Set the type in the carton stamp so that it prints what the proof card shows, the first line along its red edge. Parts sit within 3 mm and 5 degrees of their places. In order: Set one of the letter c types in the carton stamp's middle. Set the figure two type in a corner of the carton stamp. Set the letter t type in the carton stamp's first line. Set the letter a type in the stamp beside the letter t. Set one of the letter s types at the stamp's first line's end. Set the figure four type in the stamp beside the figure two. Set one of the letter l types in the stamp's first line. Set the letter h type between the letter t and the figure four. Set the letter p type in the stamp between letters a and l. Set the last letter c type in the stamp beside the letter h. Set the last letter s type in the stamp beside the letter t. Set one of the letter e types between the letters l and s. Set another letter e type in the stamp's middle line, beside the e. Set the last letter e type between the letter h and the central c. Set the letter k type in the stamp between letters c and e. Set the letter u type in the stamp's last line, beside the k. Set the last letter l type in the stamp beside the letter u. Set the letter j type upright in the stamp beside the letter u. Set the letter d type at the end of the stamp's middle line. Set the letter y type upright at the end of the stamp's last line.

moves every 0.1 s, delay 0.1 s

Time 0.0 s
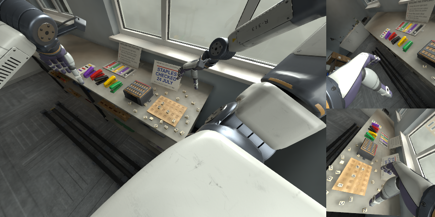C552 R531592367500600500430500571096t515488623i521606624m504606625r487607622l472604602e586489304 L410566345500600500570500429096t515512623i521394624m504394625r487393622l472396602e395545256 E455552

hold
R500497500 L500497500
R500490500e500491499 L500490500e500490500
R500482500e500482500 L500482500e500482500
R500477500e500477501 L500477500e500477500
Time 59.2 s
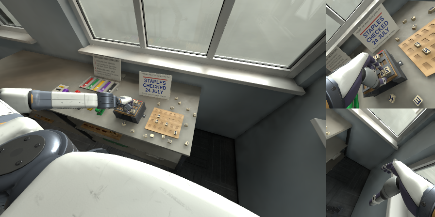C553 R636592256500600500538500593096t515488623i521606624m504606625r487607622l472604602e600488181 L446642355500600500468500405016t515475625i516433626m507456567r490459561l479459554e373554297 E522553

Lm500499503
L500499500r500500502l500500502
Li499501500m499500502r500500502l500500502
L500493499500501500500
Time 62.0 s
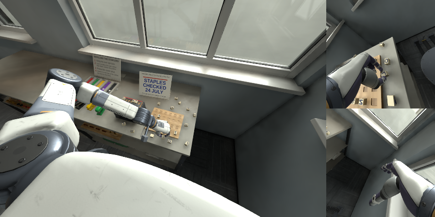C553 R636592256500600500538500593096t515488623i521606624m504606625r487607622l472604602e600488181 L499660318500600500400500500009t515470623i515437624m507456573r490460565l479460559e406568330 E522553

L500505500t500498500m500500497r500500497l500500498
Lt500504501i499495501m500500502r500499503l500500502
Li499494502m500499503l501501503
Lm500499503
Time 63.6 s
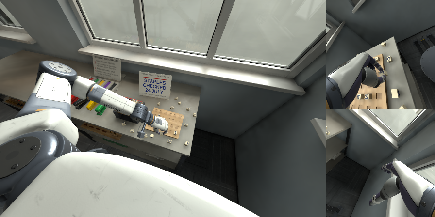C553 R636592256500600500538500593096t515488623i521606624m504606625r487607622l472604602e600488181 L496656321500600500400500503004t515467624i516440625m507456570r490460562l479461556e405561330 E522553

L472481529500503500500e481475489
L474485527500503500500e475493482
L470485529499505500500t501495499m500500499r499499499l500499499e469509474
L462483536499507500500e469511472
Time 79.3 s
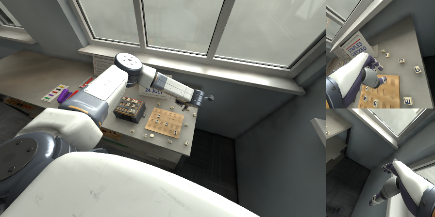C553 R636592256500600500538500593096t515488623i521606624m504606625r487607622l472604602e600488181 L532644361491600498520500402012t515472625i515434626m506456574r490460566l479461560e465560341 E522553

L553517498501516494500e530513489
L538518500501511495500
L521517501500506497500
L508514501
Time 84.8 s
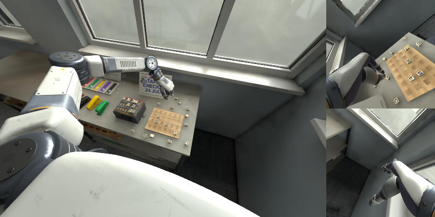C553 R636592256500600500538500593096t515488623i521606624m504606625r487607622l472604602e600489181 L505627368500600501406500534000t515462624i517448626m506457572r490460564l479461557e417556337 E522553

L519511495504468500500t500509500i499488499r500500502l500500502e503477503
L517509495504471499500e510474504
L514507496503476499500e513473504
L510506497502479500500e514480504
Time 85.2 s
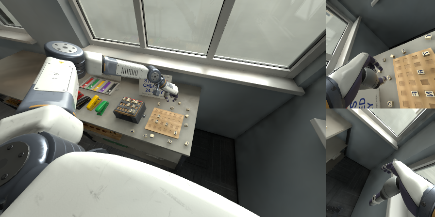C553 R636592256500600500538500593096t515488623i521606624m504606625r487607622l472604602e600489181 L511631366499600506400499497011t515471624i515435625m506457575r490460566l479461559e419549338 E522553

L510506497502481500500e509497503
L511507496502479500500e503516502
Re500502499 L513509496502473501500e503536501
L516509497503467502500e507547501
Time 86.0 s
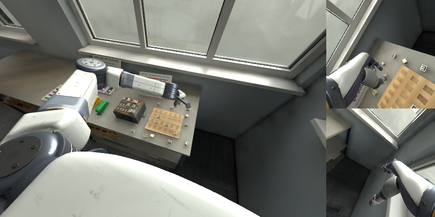C553 R636592256500600500538500593096t515488623i521606624m504606625r487607622l472604602e600489181 L524639363489599508439500421011t515472624i515435625m506457575r490460566l479461560e431564340 E522553

L523513496502454505500e570521498
L522514496502454506500e570520492
L522515496501455506500e569521485
L523516496499455506500
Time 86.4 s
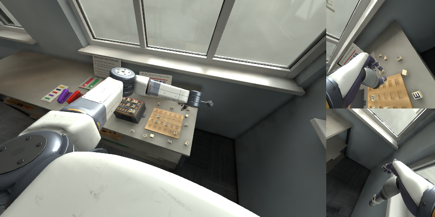C553 R636592256500600500538500593096t515488623i521606624m504606625r487607622l472604602e600488181 L532644361480598500500500400011t515472624i515435625m506457575r490460566l479461560e457573340 E522553

L522517496498458505500
L521518495498462504500
L516518496499471503500
L509516497499482502500
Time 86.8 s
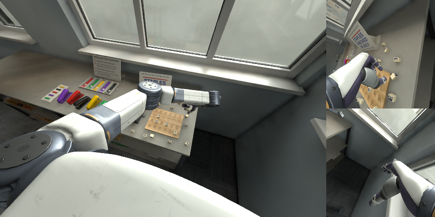C553 R636592256500600500538500593096t515488623i521606624m504606625r487607622l472604602e600489181 L541651359478597485554499416011t515472624i515435625m506457575r490460566l479461560e484581329 E522553

L503513499500491501500
hold
hold
hold
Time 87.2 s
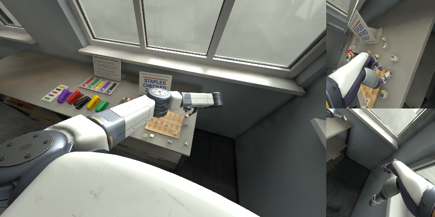C553 R636592256500600500538500593096t515488623i521606624m504606625r487607622l472604602e600489181 L543655359479596482564500423011t515472624i515435625m506457575r490460566l479461560e494584322 E522553

L500500500
L500505500
L500515499500501500500
L500521498
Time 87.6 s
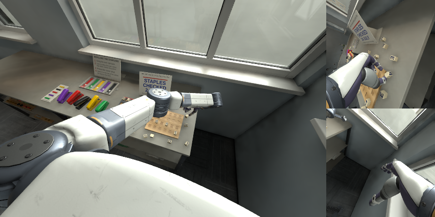C553 R636592257500600500538500593096t515488623i521606624m504606625r487607622l472604602e600489181 L543657359479596483564500423011t515472624i515435625m506457575r490460566l479461560e494584322 E522553

L500519499500501500500
L500513500
hold
hold
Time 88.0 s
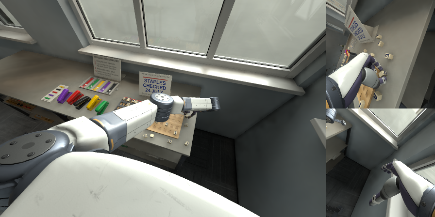C553 R636592257500600500538500593096t515488623i521606624m504606625r487607622l472604602e600489181 L543663358479596483563500422011t515472624i515435625m506457575r490460566l479461560e496587319 E522553

hold
Lt500495500i500504500
hold
Lt500495500i500504500
Lt500496500i500504500
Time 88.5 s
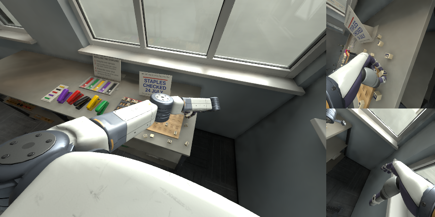C553 R636592256500600500538500593096t515488623i521606624m504606625r487607622l472604602e600489181 L543663358479596483563500422007t515468624i515437625m506457575r490460566l479461560e496587318 E522553

Lt500501500i500503500
Lt500496499i500504499m500500499r500500499l500500499
Lt501494498i501505498m500500497r500500497l501500497
Lt501492498i501505498
L499497501501500499500m500500497r500500497l501500497
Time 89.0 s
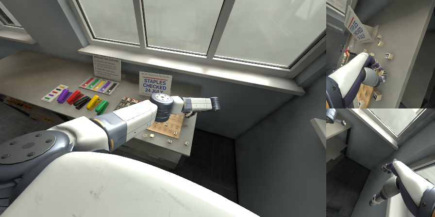C553 R636592256500600500538500593096t515488623i521606624m504606625r487607622l472604602e600489181 L543663358479596483563500422004t515467624i516440625m506456574r490460565l479461558e496587319 E522553

L497490505502501497500m500500497r500500497
L491485512506503492500i501506499m500500497r500500497l500499498e468492527
L484486522511505485500m500500497r500499498
L477489529515506480500
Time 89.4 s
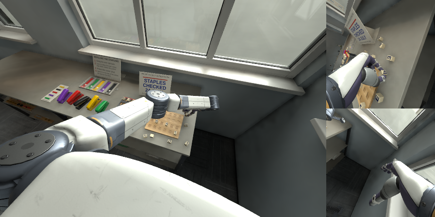C553 R636592257500600500538500593096t515488623i521606624m504606625r487607622l472604602e600489181 L541660361483598487561500421004t515466624i516439625m506456570r490460561l479461555e489586324 E522553

L473492535518507473500m500500497r500499498l500499499
L471494537520509468500
L469497539521510465500
L470500539520510464500e420508496
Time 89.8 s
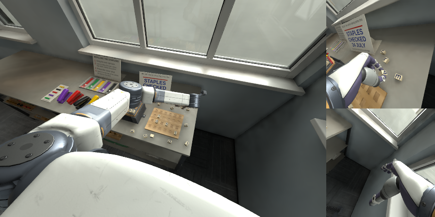C553 R636592256500600500538500593096t515488623i521606624m504606625r487607622l472604602e600489180 L533657375519598512553500415004t515466624i516439626m506456566r490459559l479459554e459585335 E522553

L473508537517509467500e438511489
L478517530513508473500e457520482
L486521519508506482500e476527480
L494520507504503491500e491526482
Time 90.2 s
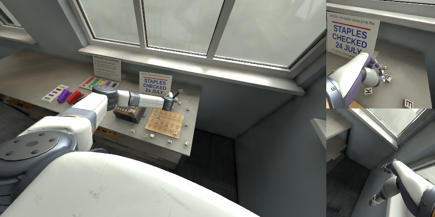C553 R636592256500600500538500593096t515488623i521606624m504606625r487607622l472604602e600489181 L524658391561574528541500409004t515466624i516439626m506456566r490459559l479459554e433590332 E522553

L498513502e499519488
L500508500e500512492
L499504500e499508494
L497503500e498507494
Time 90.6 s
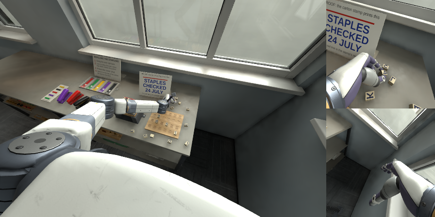C553 R636592256500600500538500593096t515488623i521606624m504606625r487607622l472604602e600489181 L522664393567568528539500408004t515466624i516439626m506456566r490459559l479459554e430598326 E522553

L496503499e497507494
L497503499e497506495
L498503499e498505496
L498503500
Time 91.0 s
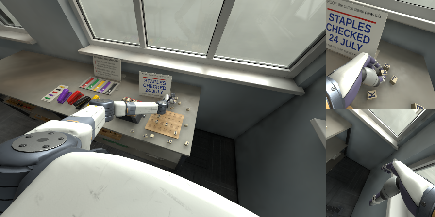C553 R636592256500600500538500593096t515488623i521606624m504606625r487607622l472604602e600489181 L521664392567568528539500408004t515466624i516439626m506456566r490459559l479459554e429601324 E522553

hold
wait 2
Lt500495499i500505499
Lt500498500i500502500
L500500500t500501500i500499500
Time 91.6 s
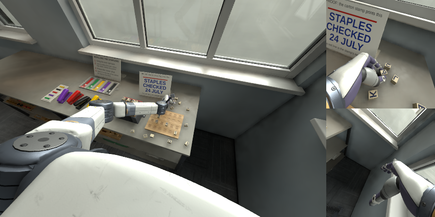C553 R636592257500600500538500593096t515488623i521606624m504606625r487607622l472604602e600489181 L520665392567568529539500408004t516467625i516439626m506456566r490459559l479459554e429601324 E522553

Lt500503500i500497500
Lt500505500i500495500
Li500496500
Lm500500502r500500502l500500502
Lm500500505r500502503l500501504
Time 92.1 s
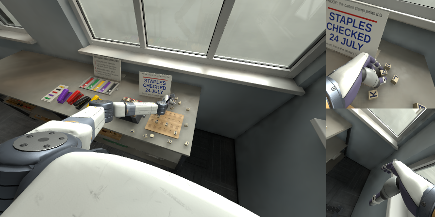C553 R636592256500600500538500593096t515488623i521606624m504606625r487607622l472604602e600489181 L520665392567568528539500408011t515471625i516434626m506456566r490459559l479459554e429601323 E522553

Li499500500r500502503
Lm500500505r500501503l501501503
Ll501501502
Lr500500502l500500501
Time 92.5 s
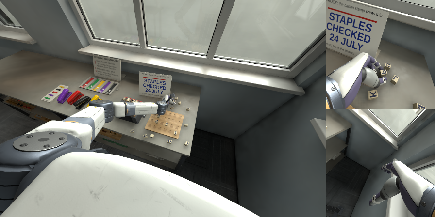C553 R636592256500600500538500593096t515488623i521606624m504606625r487607622l472604602e600489181 L520665392567568529539500408012t515472625i515434626m507457572r491461563l479460558e429601324 E522553

L500498500m500500502r500500502l500500501
L500489499
L500478500500502501500
L501466502499510505500r499499501e486472515
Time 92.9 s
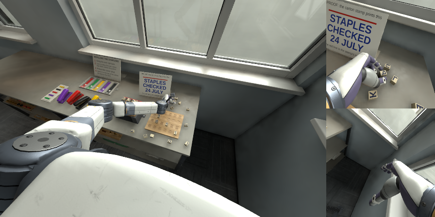C553 R636592256500600500538500593096t515488623i521606624m504606625r487607622l472604602e600489181 L520662392567568528539500408012t515472625i515434626m507457574r491461565l479461559e428601324 E522553

L501459503497519509500e483455522
L501456504497527513500e485443525
L502455503497532516500e492434526
L502456503499533517500e500431524
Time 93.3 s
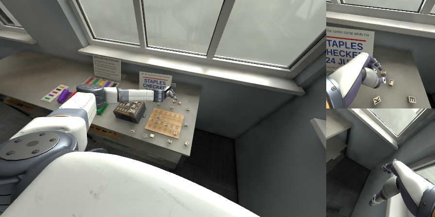C553 R636592257500600500538500593096t515488623i521606624m504606625r487607622l472604602e600489181 L521647392562578507511501401012t515472625i515434626m507457574r490460566l479461559e423585331 E522553

L502462502501531516500e508436519
L502466503502529515500e513439514
L503475502504528514500e521446512
L504488503506527513500
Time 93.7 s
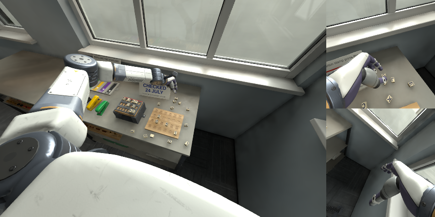C553 R636593257500600500538500593096t515488623i521606624m504606625r487607622l472604602e600489181 L521634392544589488473500404012t515472625i515434626m507457574r490460566l479461559e424559339 E522553

L504499502506527512500
L505512501508529512500e512518502
L504528500511534513500e512538500
L502542498513535513500
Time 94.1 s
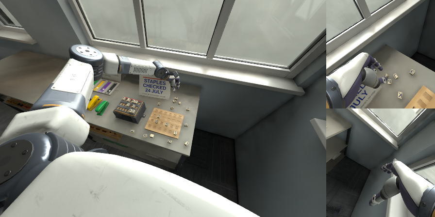C553 R636593257500600500538500593096t515488623i521606624m504606625r487607622l472604602e600489181 L522633393519597484434501425012t515472625i515434626m507457574r490460566l479461559e432553342 E522553

L502547498514534511500
L502543498513528508500
L501533499508518504500
L500520500504508501500
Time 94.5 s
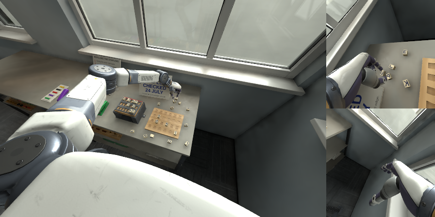C553 R636593256500600500538500593096t515488623i521606624m504606625r487607622l472604602e600489181 L522652393501600498408500460012t515472625i515434626m507457574r490460566l479461559e438570340 E522553

L499510500502503500500
hold
hold
hold
L500505500t500503500i500497500
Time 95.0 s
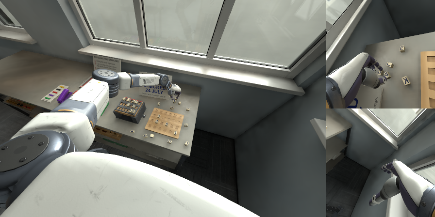C553 R636593256500600500538500593096t515488623i521606624m504606625r487607622l472604602e600489181 L522655393500600500407500464012t515472625i515434626m507457574r490460566l479461559e440574339 E522553

L500510500
L501515500
L501516501
L500514500
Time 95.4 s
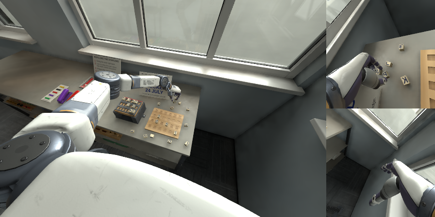C553 R636593257500600500538500593096t515488623i521606624m504606625r487607622l472604602e600489181 L522659393500600500407500464016t515475625i515431626m507457574r490460566l479461559e442577339 E522553

L500510500
Li500500499
hold
hold
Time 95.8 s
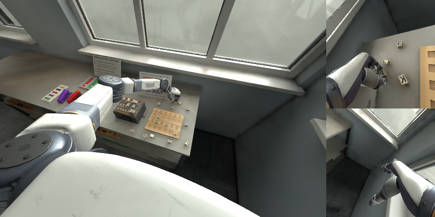C553 R636593256500600500538500593096t515488623i521606624m504606625r487607622l472604602e600489181 L522663393500600500407500464016t515475625i515431626m507457574r490460566l479461559e443580338 E522553

L500500500
Lt500494500i500504500
hold
Lt500494500i500504500
Lt500495500i500504500
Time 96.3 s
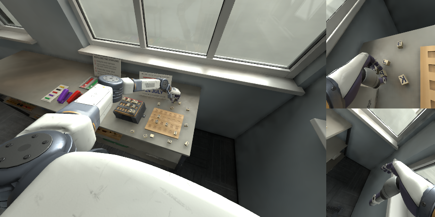C553 R636593256500600500538500593096t515488623i521606624m504606625r487607622l472604602e600489181 L522663393500600500407500464011t515471625i515434625m507457574r490460566l479461559e443580338 E522553

Lt500498499i500501500
Lt500494498i501505499m500500498r500500498l500500499
L499499500m500500497r500500497l500500497
L495491499500499500500i500507498m500500497e492488504
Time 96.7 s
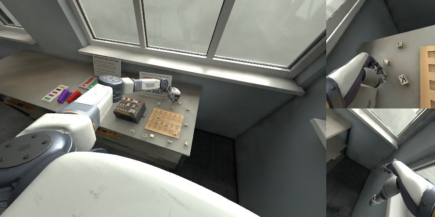C553 R636593256500600500538500593096t515488623i521606624m504606625r487607622l472604602e600489181 L522663393500600500407500464008t515468624i516435626m507457573r490460565l479461559e443580338 E522553

L486482498500496500500i500507498m500500497r500500497l501500497e479478505
L469475495500491500500m500500497r500500497
L452474490500487500500t500494499i501506499m500500497l501499498
L441474488500483500500
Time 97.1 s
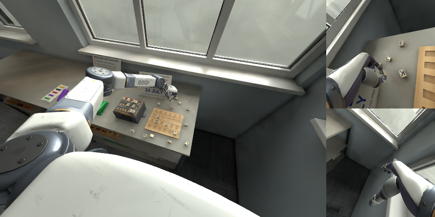C553 R636592256500600500538500593096t515488623i521606624m504606625r487607622l472604602e600489180 L513656392500600501410500456008t515469624i515436625m507456569r490460561l479460555e434572339 E522553

L437474486499479500500m500500497r500499498l500499498
L436475486499477500500
L437476487499476500500
L436476487499476500500
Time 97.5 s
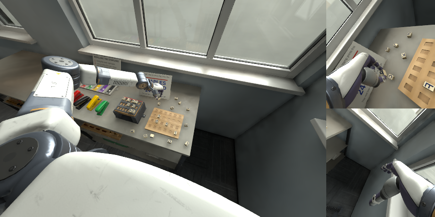C553 R636592256500600500538500593096t515488623i521606624m504606625r487607622l472604602e600489180 L487645386500600501427501432008t515468625i515435626m507456566r490459559l479459553e410558334 E522553

L436476488499476500500
L435478488499478500500
L437481488499480501500
L441488488499483501500
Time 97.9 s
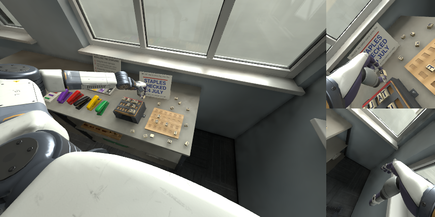C553 R636592257500600500538500593096t515488623i521606624m504606625r487607622l472604602e600489180 L461635381501600500452501412008t515468625i515435626m507456566r490459559l478459553e388555318 E522553

L451496490500487500500
L468507494500492500500
L485513498499495501500
L495511500499498501500
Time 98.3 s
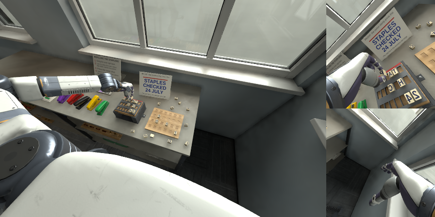C553 R636592257500600500538500593096t515488623i521606624m504606625r487607622l472604602e600489181 L444635377501600500467501405008t515468625i515435626m507456566r490459559l478459553e377554305 E522553

hold
hold
hold
L500505499
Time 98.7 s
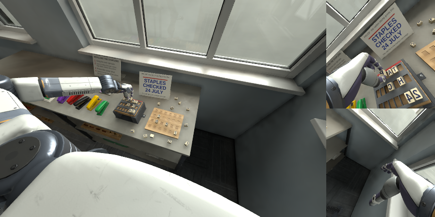C553 R636592257500600500538500593096t515488623i521606624m504606625r487607622l472604602e600489181 L443637377500600500469500405008t515468625i515435626m507456566r490459559l478459553e377554305 E522553

L500510498500499499500
L500511499
L500507500
L500505500
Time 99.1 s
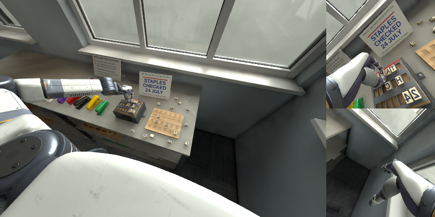C553 R636592256500600500538500593096t515488623i521606624m504606625r487607622l472604602e600489181 L443640377501600500469500405008t515468625i515435626m507456566r490459559l478459553e378555305 E522553

L500504499
L500505500
L500505500
hold
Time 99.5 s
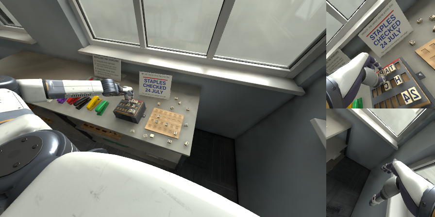C553 R636592256500600500538500593096t515488623i521606624m504606625r487607622l472604602e600489181 L443642377501600500469500405008t515468625i515435626m507456566r490459559l478459553e378555306 E522553

L500501500
hold
hold
Lt501497499i500503499
L500500500t501500500i500500501
